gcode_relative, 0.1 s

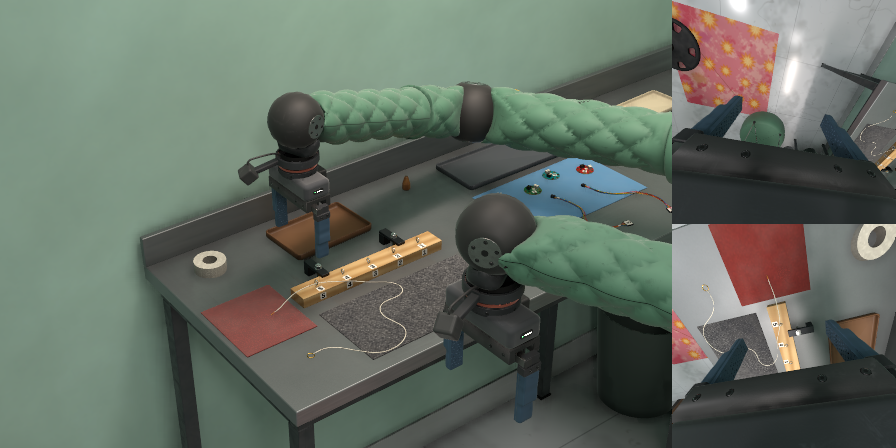R 748 -642 125, 0 0 -100, 0 -100 0, 110. L 864 -65 248, 0 0 -100, 0 -100 0, 110. Camera 1586 680 1105, -48 -70 -52, -82 58 -2

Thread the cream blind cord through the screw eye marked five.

M2
